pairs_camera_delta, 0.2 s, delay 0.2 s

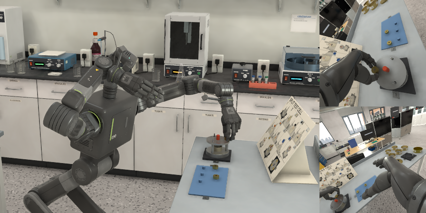R -23 -56 1708, 75 47 46, 45 14 -88, 96, tips 15 -12 123, 21 106 124, 4 106 125, -13 107 122, -28 104 102. L 311 139 2020, -1 96 29, -25 -29 92, 26, tips 16 -27 125, 24 -67 125, 6 -67 125, -9 -40 63, -21 -38 57. Base. Camera 819, 1 -96 -29

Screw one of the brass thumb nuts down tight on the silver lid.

R: position x=+0 y=+0 z=+0 rotation rx=+0.0 ry=+0.0 rz=+0.0 | L: position x=-1 y=+2 z=+2 rotation rx=-0.1 ry=-14.9 rz=-4.8 grip=-21 thumb thumb_x=-1 thumb_y=-4 thumb_z=+0 index index_x=+0 index_y=+6 index_z=+0 middle middle_x=+0 middle_y=+6 middle_z=+0 ring ring_x=-1 ring_y=+0 ring_z=+4 little little_x=+0 little_y=-1 little_z=+2 | base forward=+0 left=+0 turn_left=+0.0
